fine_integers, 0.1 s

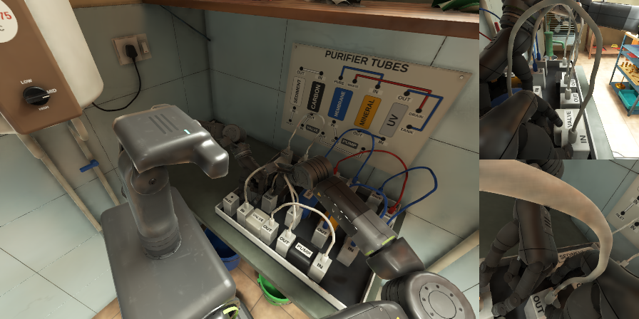R 404 93 1019, -19 17 -97, 53 84 5, 31, tips 16 24 124, 24 70 125, 6 70 125, -10 40 66, -21 39 60. L 314 111 1010, -49 -33 -81, -51 86 -4, 17, tips 15 -25 125, 15 -70 126, 6 -43 74, -10 -39 65, -22 -39 59. Base. Camera 28 -249 1569, 43 63 -65, 82 -57 0
40354,9281,101948,-7989,-27894,-1695,3068,1553,2396,12420,2390,6968,12510,617,6961,12494,-985,3999,6620,-2138,3886,5971,31383,11133,101032,6515,-24436,2737,1695,1508,-2463,12463,1513,-7000,12571,649,-4314,7367,-1004,-3930,6496,-2184,-3939,5940,0,0,0

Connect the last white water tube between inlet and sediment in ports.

41136,8848,104234,-7994,-27900,-1711,3044,1534,2349,12402,2392,6961,12512,613,6942,12488,-990,4075,6577,-2089,3896,5907,34456,13381,102399,6583,-24646,2620,1699,1570,-2448,12498,1537,-7044,12537,645,-4337,7418,-1005,-4003,6527,-2078,-3878,5966,-2,2,-1
